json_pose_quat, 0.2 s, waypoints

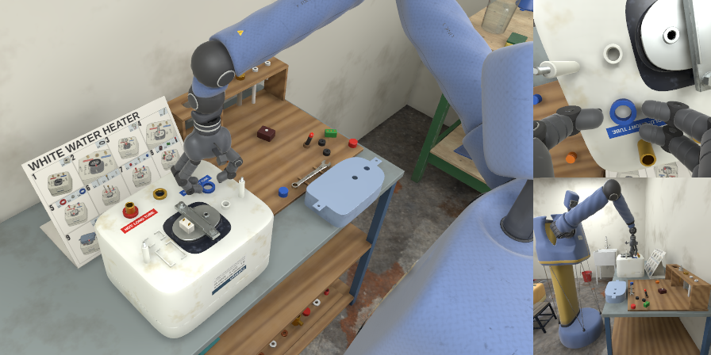R 698 -7 218, 0 0 -100, 28 96 0, 42, tips 0 -33 159, 15 32 160, -15 32 160. Base. Camera -12 527 1113, 50 -52 -70, -67 -74 7
{"arm": {"position": [0.698, -0.007, 0.218], "rotation": [0.001, 0.139, 0.990, -0.001], "gripper": 0.042, "thumb": [0.000, -0.033, 0.159], "index": [0.015, 0.032, 0.160], "middle": [-0.015, 0.032, 0.160]}, "base": [0.000, 0.000, 0.000]}

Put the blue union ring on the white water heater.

{"arm": {"position": [0.699, -0.007, 0.205], "rotation": [0.002, 0.140, 0.990, -0.001], "thumb": [0.000, -0.034, 0.159]}}
